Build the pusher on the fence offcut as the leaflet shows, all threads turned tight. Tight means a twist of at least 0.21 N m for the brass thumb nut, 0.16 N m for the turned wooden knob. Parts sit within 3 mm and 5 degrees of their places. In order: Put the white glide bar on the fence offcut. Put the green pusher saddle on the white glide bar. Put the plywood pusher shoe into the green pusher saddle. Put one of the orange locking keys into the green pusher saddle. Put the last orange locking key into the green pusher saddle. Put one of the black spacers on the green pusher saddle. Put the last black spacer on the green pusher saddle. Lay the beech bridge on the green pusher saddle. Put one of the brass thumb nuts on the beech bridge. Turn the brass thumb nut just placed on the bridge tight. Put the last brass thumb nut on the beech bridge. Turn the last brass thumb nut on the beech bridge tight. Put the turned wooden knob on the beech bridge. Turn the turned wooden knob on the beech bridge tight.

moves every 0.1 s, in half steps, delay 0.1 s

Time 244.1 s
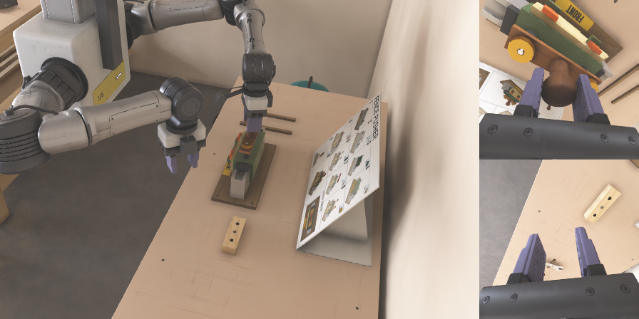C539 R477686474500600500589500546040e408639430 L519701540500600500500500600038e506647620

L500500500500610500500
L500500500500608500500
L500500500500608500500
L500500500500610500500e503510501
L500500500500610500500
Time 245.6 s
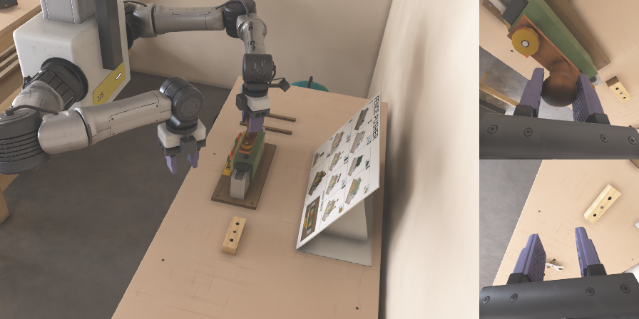C539 R477686474500600500589500546040e408639430 L519701540500600500521500402038e508657621

L502500499500546500500
hold
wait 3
L500500500500504500510
hold
hold
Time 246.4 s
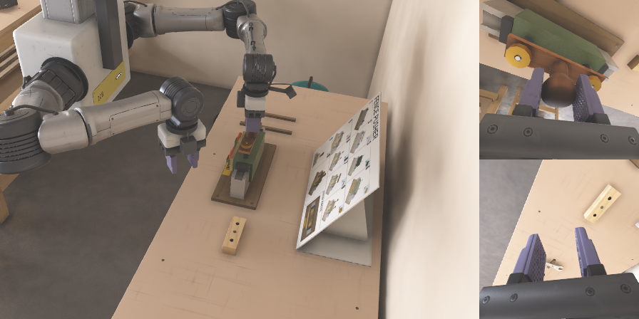C539 R477686474500600500589500546040e408639430 L519701540500600500502500400038e508658621

hold
hold
hold
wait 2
L500490500
L498478501
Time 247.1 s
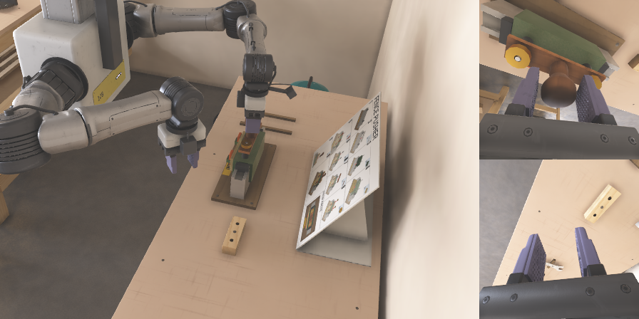C539 R477686474500600500589500546040e408639430 L519701540500600500501500400048e508658621

L500462500
L501456502500496500540
L502460519500480500540
L502470540500460500540e498474540
L503478557500446500540
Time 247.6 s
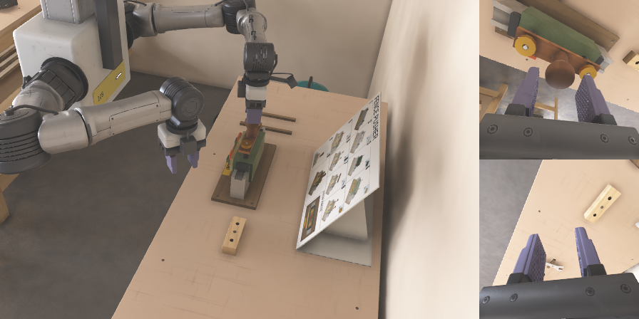C539 R477686474500600500589500546040e408639430 L519692542500600500510500401048e507652624

L502484560500440500540
L503488557500436500534
L504490555500436500500
L504490555501436502500e494486551
L504490555501436502500e491482550
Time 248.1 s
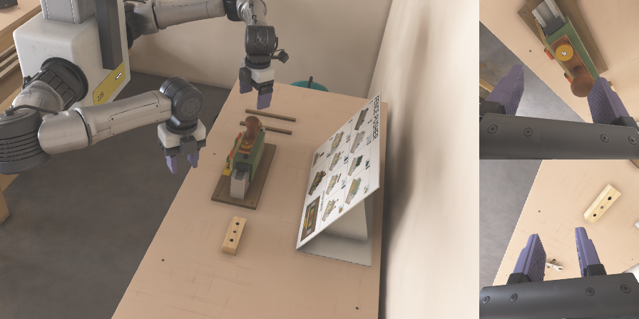C539 R477686474500600500589500546040e408639430 L520688557500600499561499421091e507649639

L504488553502436499500
L503490556502436499500
L503490557500438500500
L503490557500444500500
L504490553500452500500
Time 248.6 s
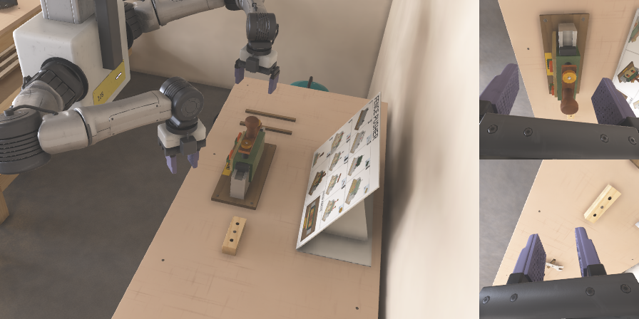C539 R477686474500600500589500546040e408639430 L521686570500600500592500461094e504646650

L503490547500460500500e485488541
L503492538501472502500
L502494530501482502500
L501498517500492500500
hold
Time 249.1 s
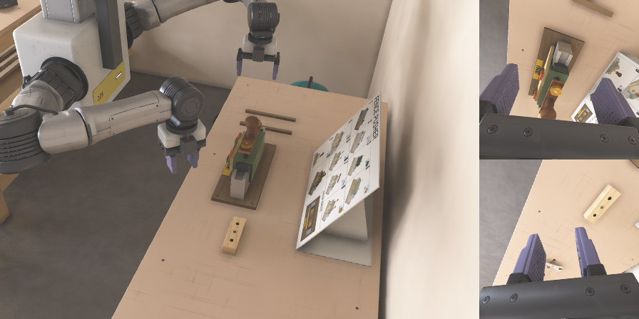C539 R477686474500600500589500546040e408639430 L522683582500600500600500493094e501645661

L499500498500500500500
hold
L500500500
hold
hold
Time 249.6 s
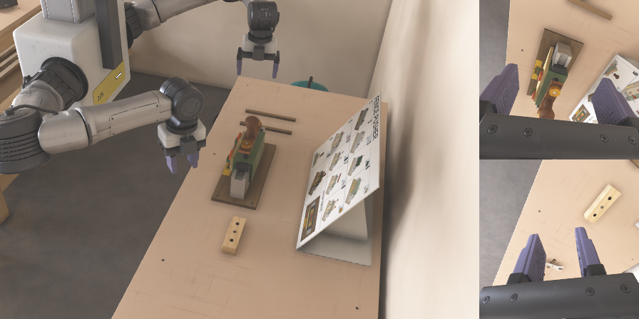C539 R477686474500600500589500546040e408639430 L522683582500600500600500494094e501645661

hold
hold
hold
hold
hold
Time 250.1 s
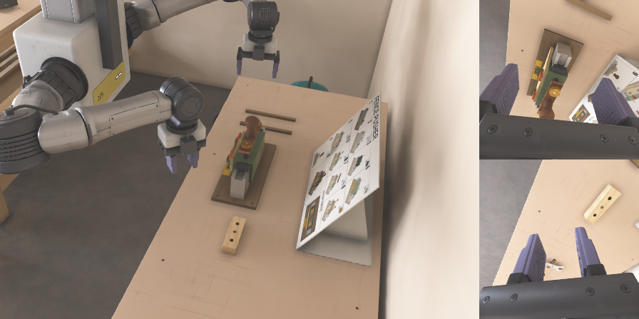C539 R477686474500600500589500546040e408639430 L522683582500600500600500494094e501645661

hold
hold
hold
hold
hold
